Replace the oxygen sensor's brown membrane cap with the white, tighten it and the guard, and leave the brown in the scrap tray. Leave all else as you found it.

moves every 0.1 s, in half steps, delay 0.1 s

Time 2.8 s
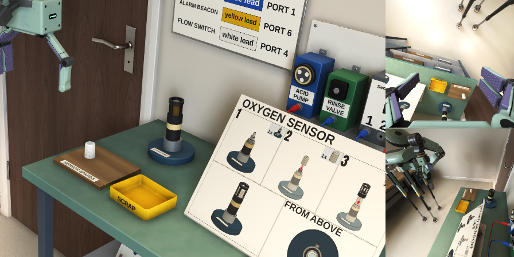C525 R442588470500600500409500542120e375570512

hold
B503499497
B512495491
B525489482
B537483473
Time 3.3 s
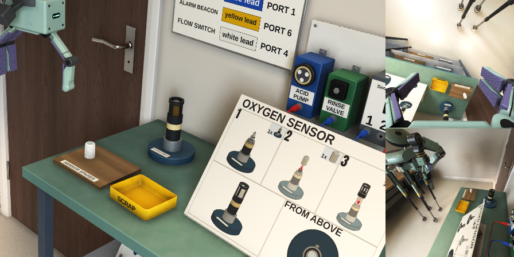C525 R445587470500600500410500544120e378570513

B546479466
B553476461
B557474458
B557474458
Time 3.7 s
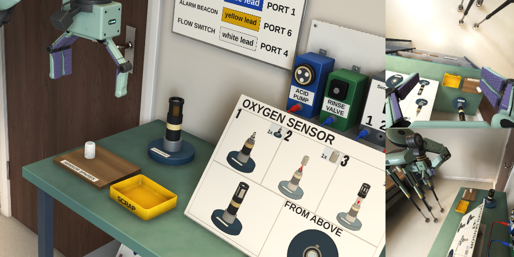C525 R470588471500600500415500553120e404570520

B555475460
B551476462
B543480467
B533485474
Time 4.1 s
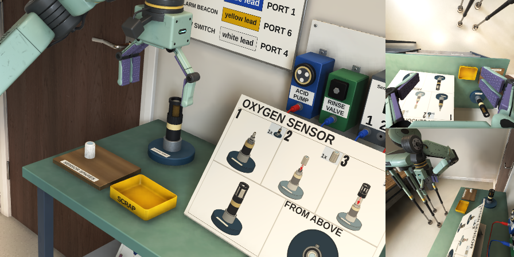C525 R499588469500600500422500562120e439570526

B521491484
B510496493
hold
hold
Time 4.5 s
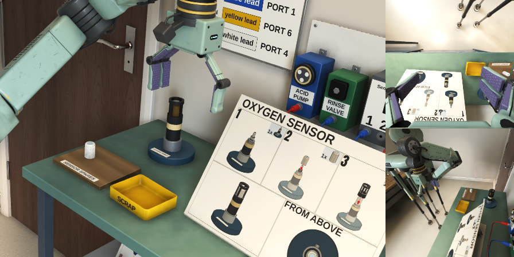C525 R508588467500600500425500566120e455570527

hold
hold
hold
hold
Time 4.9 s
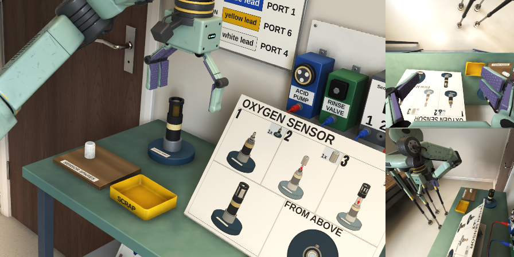C525 R507588467500600500424500566120e454570527

E501500
E517500
E545501
E575501
E593502
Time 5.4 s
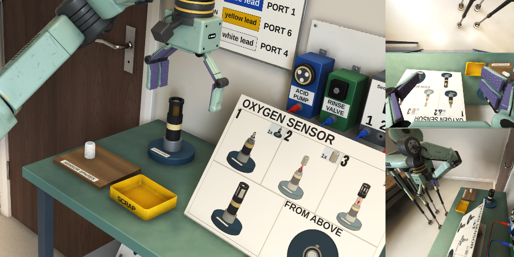C525 R508588467500600500424500566120e454570527

E591502
E566501
hold
hold
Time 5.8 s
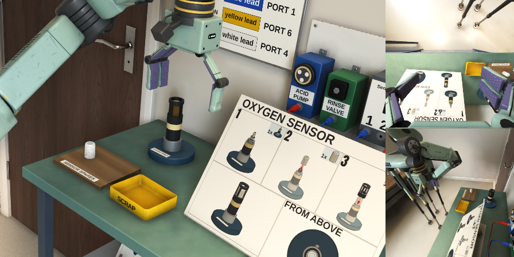C525 R508588467500600500424500566120e455570527

hold
hold
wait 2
R489502530500500500460e477502520
R479502564500498500460e452504539
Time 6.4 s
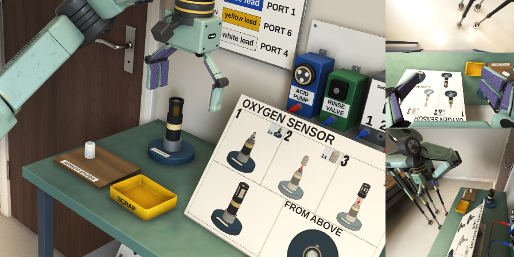C525 R508588467500600500424500566120e455570527

R468504594500498500460e429506552
R466504613500498500460e414506554
R469504623500498500460e409504548
R479504625500498500461e417502536
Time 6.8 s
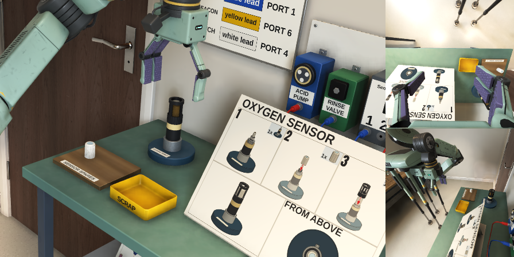C525 R502589486500600500424500565099e440571537

R492506624501498502500e432502525
R502506626501496502500e448502516
R509506628e461502510
R513506630e473502505
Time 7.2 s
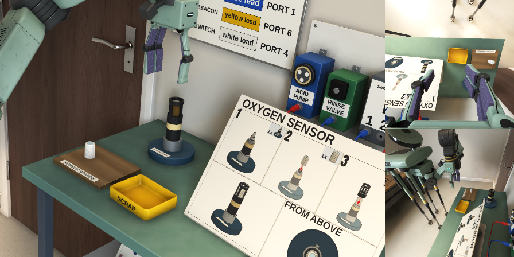C525 R499590512500600499423500563063e425572543

R514506626503498500500e486500502
R516506627503496500500e496500501
R514506628e506500500
R514506626502498499500e516500497
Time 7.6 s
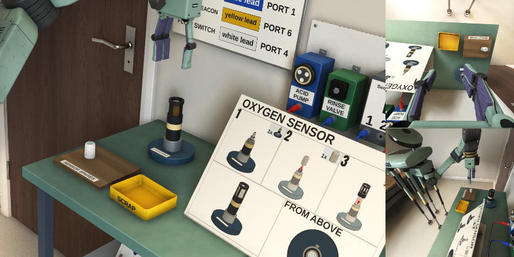C525 R501591539500600499421500562060e422572544

R517504626502498499500e529500493
R517504626e543500489
R516508624504496499500e555502487
R515516617e562508483
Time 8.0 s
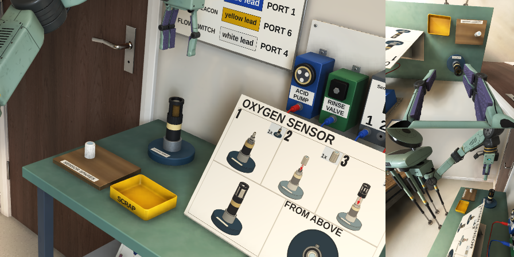C525 R504592566500600498421501561060e428572543

R512552580e527520503
R509594540
R505620514502498499500
R503620503
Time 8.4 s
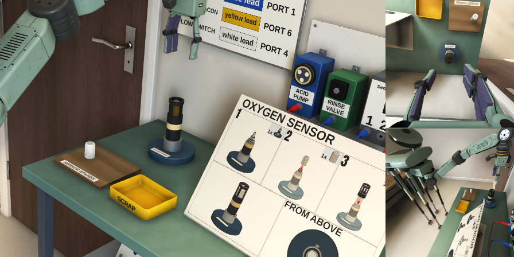C525 R506603584500600500420500560060e433577544

R503596497
R503568497
R502536499
hold
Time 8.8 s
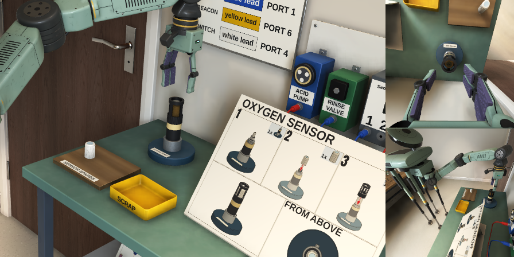C525 R506624584500600500419500559060e426586550

hold
R500498500
R499502498
R498524494500502500500
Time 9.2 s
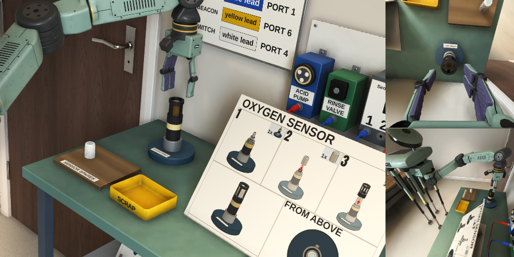C525 R506626584500600500419500559060e425587551

R496550490500504500500
R498566491
R497566497
R499552498
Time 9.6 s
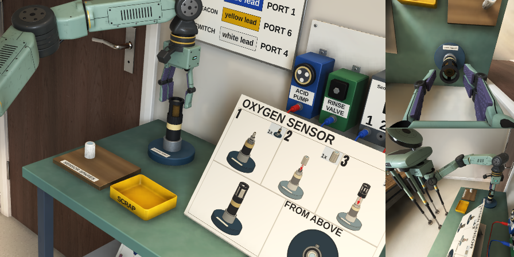C525 R506635583500600500420500560060e422590553

R500536500500500500500
R500520500
hold
hold
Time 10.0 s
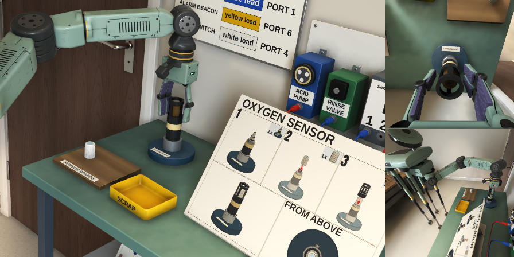C525 R506643583500600500420500561060e420594555

R500498500500500500460
R500500500500500500460
R500500500500500500460
R500500500500500500460
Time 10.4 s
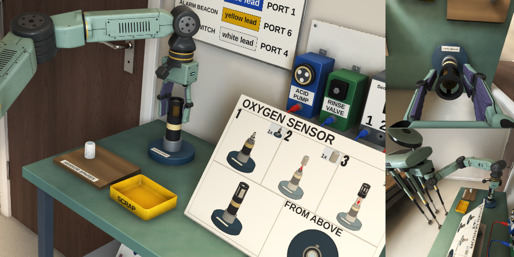C525 R506643583500600500420500560055e420594555

R500500500500500500460
R500500500500500500490
R500500500500500500490
R500500500500500500490
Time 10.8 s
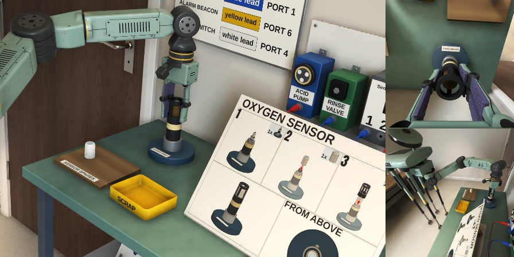C525 R506644583500600500420500561040e420594555

hold
hold
hold
hold
R498500501500454500500
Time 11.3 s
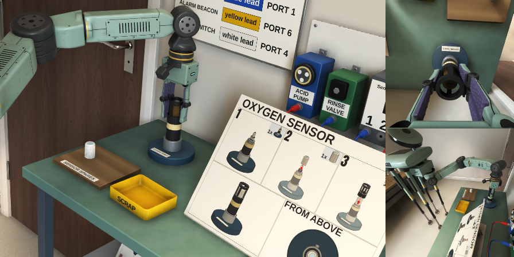C525 R506643583500600500420500561040e420594555

R498500501500410500500
R500500500500390500500e502476493
R500500500500390500500
R500500500500388500500
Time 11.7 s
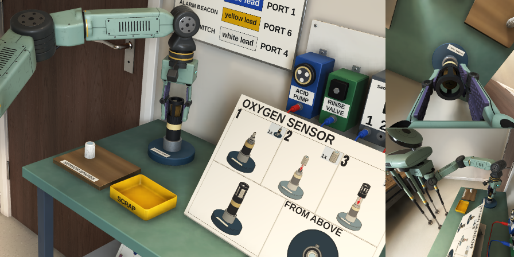C525 R506643583500600500401500514040e420592554

R500500500500388500500
R500500500500390500500e502494499
R500500500500388500500e501504502
R500500500500388500500
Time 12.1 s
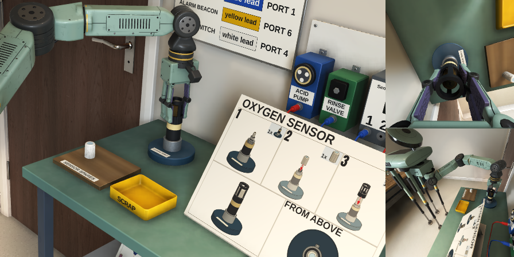C525 R506643583500600500422500438040e420588553

R500500500500392500500
R500500500500390500500e501504502
R501500502500390500500
R501500502499390498500
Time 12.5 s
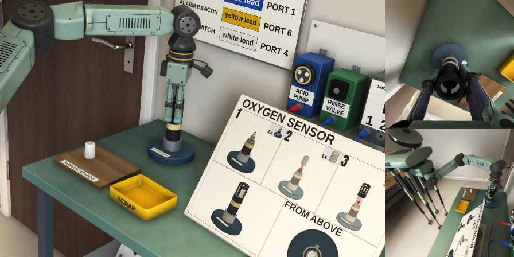C525 R505643583500600501492501400040e420588552

R501500502499388498500e500506503
R501500502500388500500
R501500502499388498500
R501500502499390498500e500504503
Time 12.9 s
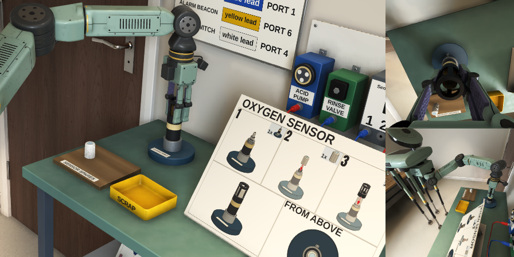C525 R505643583499600500567501426040e421588552

R501500502500390500500
R501500502500390500500e502498499
R501500502500390500500e500508503
R501500502500390500500
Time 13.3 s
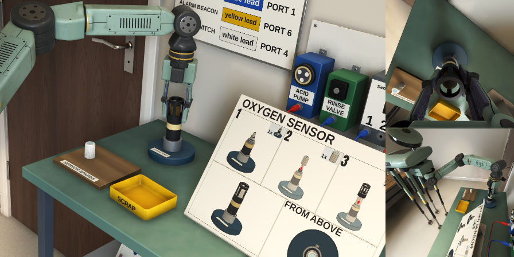C525 R505643583500600500600500497040e421588552

R501498502500390500500
R501498502500390500500e500502500
R500496503500396500500e498510504
R500496503500436500500
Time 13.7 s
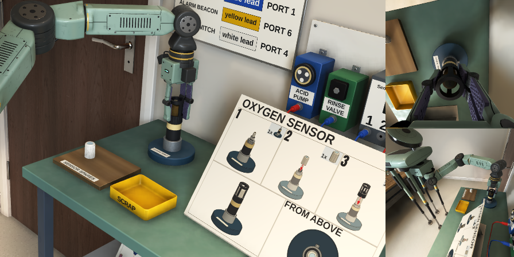C525 R506643582500600500571500571040e421588552

hold
hold
hold
R500496503500500500510
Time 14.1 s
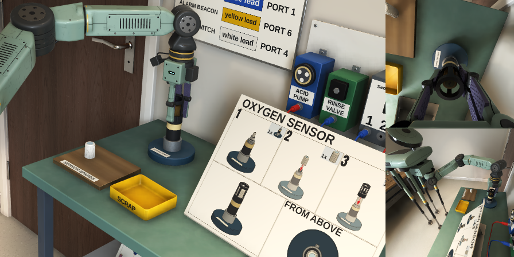C525 R506643582500600500548500588040e421589553

R500496503500500500508
hold
hold
R500502500500526500500
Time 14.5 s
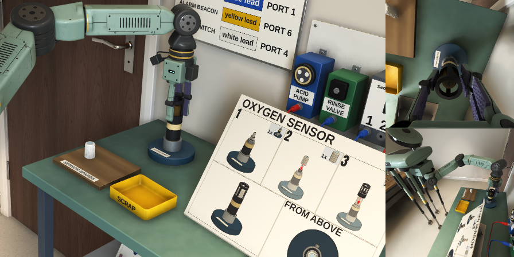C525 R506643583500600500548500588048e421588553

R500502500500568500500
R500500500500598500500
R500500500500608500500
R499500498502612499500
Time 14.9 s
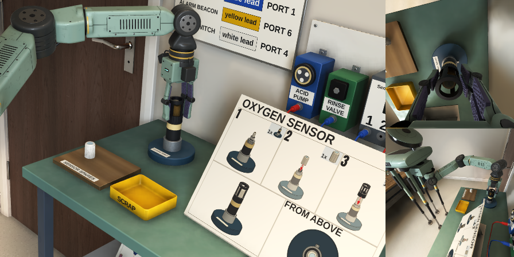C525 R506643583500600500585500553048e421590553

R499502498502610499500
R500500500500608500500
R502500499500612500500
R502500499500610500500
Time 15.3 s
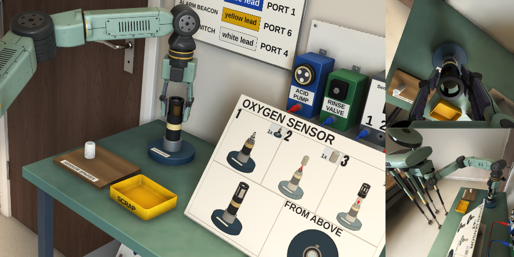C525 R506643583500600500597500474048e420594554

R498500501500610500500
R500500500500610500500
R500502500500610500500
R500500500500608500500
